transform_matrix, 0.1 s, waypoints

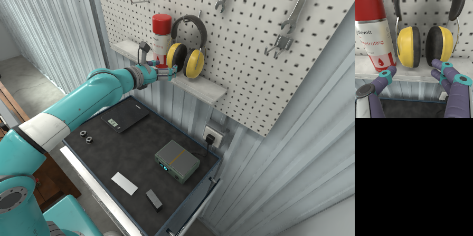R 592 56 455, 98 8 -19, 8 -100 3, 56, tips 0 -36 122, 10 35 123, -10 35 123. Camera 210 -309 770, 55 43 -72, 66 -75 6
matrix: 0.186 0.083 0.979 0.592 0.041 -0.996 0.076 0.056 0.982 0.026 -0.189 0.455; gripper: 0.056; thumb: 0.000 -0.036 0.122; index: 0.010 0.035 0.123; middle: -0.010 0.035 0.123

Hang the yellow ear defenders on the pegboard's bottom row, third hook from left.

matrix: 0.206 0.082 0.975 0.539 0.036 -0.996 0.077 0.047 0.978 0.019 -0.208 0.456; gripper: 0.068; thumb: 0.000 -0.042 0.122; index: 0.010 0.040 0.123; middle: -0.010 0.040 0.123
